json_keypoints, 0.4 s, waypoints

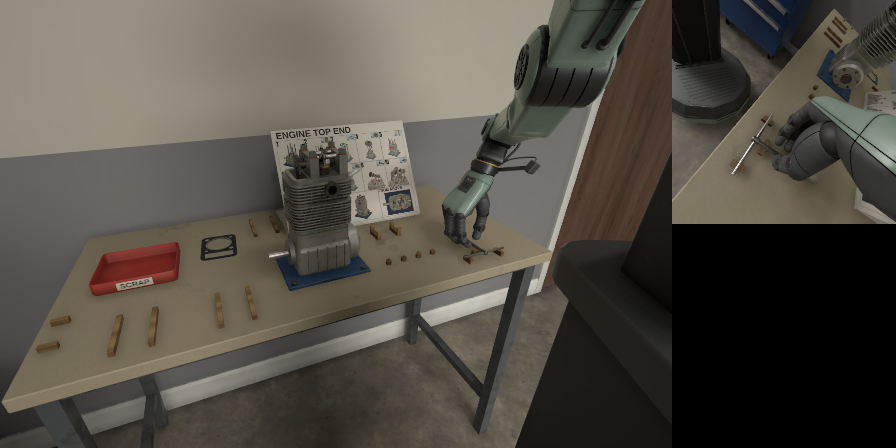R 575 -57 796, 12 -25 -96, -43 86 -28, 15, tips 20 40 148, 30 75 150, 8 74 149, -13 49 79. Base. Camera -214 221 1218, 89 7 -45, 8 -100 -1
{"arm": {"points": [560.9, -27.4, 911.3, 582.9, -72.4, 800.9, 567.9, -42.0, 791.1], "thumb": [19.9, 39.8, 148.2], "index": [30.5, 74.7, 149.8], "middle": [8.1, 73.8, 149.1], "ring": [-13.3, 48.6, 79.3]}, "base": [0.0, 0.0, 0.000]}

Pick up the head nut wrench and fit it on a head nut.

{"arm": {"points": [562.0, -31.4, 899.5, 585.1, -77.5, 789.5, 568.9, -44.7, 778.9], "thumb": [19.5, 37.5, 149.1], "index": [30.4, 74.4, 149.5], "middle": [8.1, 74.4, 149.7], "ring": [-13.3, 48.8, 80.2]}, "base": [0.0, 0.0, 0.001]}
